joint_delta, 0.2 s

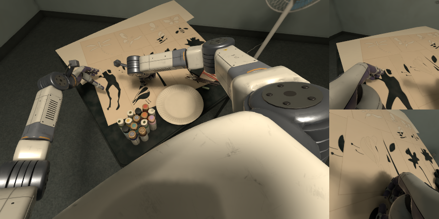R joints 59 37 -86 79 36 -79 108, 602 -279 -2, -5 7 -100, 57 -82 -9, 4, tips 18 31 107, 18 57 108, 6 43 75, -10 40 66, -22 39 60. L joints 48 2 -41 52 53 -45 22, 693 -74 81, -13 -60 -79, -98 19 1, 96, tips 15 12 123, 21 -106 124, 4 -106 125, -13 -107 122, -28 -104 102. Torso joints 666. Base. Head -37 61. Camera 103 -39 650, 39 -29 -87, -60 -80 0

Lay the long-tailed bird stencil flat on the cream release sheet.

R500501501497500503497496t500504500i501495500m500500500r500500500l500500500
